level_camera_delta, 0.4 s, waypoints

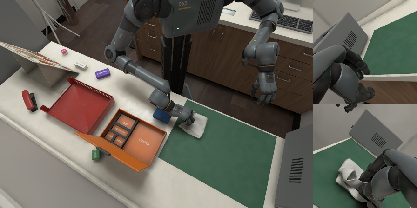R 137 768 288, 38 90 -19, 81 -43 -41, 0, tips 16 39 124, 24 54 126, 6 53 125, -13 50 121. L 458 672 357, 2 98 -18, -12 18 98, 27, tips 17 -25 123, 25 -68 124, 6 -69 125, -15 -69 121. Base. Camera 800, -5 89 45, 100 5 0

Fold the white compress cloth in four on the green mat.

R490504505509500518529t502482499i501518498m500517498r499513499 L500500500500500501499t500500500i500500500m500501500r500501500 B500500500
